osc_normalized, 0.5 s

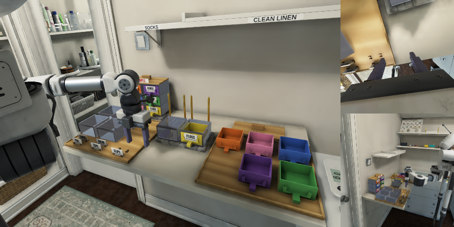R 574 0 71, 0 0 -100, 0 -100 0, 66. Base. Camera 89 -408 456, 80 43 -42, 45 -89 -8

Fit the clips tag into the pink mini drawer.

[-0.215, 0.437, -0.041, -0.002, -0.004, 0.000, -0.20, 0.000, 0.000, 0.000]
